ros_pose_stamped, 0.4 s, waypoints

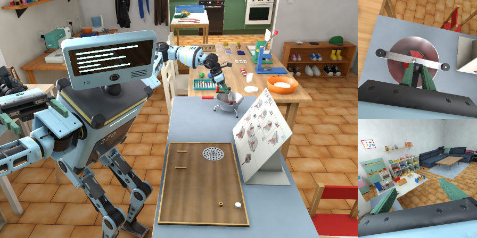R 340 -418 492, 98 -13 -17, -11 -99 9, 110. L 378 669 150, 42 23 -88, 46 -89 -1, 21. Base. Camera 941 -700 823, -48 71 -51, 84 54 -3
right_pose: {position: {x: 0.3404, y: -0.4179, z: 0.4924}, orientation: {x: 0.764, y: -0.015, z: 0.641, w: 0.071}}
right_gripper: {position: 0.1100}
left_pose: {position: {x: 0.3780, y: 0.6695, z: 0.1498}, orientation: {x: -0.942, y: -0.229, z: -0.240, w: 0.062}}
left_gripper: {position: 0.0209}
base: {forward: 0.0000, left: 0.0000, turn_left: 0.000}

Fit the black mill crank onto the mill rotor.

right_pose: {position: {x: 0.3403, y: -0.4179, z: 0.4924}, orientation: {x: 0.764, y: -0.015, z: 0.641, w: 0.072}}
left_pose: {position: {x: 0.3841, y: 0.6783, z: 0.1482}, orientation: {x: -0.942, y: -0.228, z: -0.240, w: 0.062}}
left_gripper: {position: 0.0114}
base: {forward: -0.0002, left: 0.0000, turn_left: 0.000}
